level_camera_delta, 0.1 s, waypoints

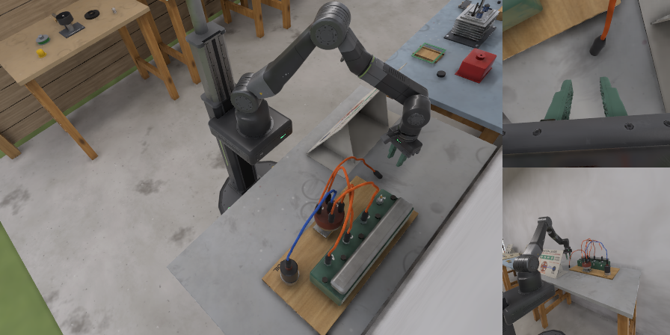R 384 997 714, -8 100 -4, -45 0 89, 35. Base. Camera 1976, -11 80 59, 99 14 0

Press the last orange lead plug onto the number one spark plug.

R500500499500500500500 B501501500
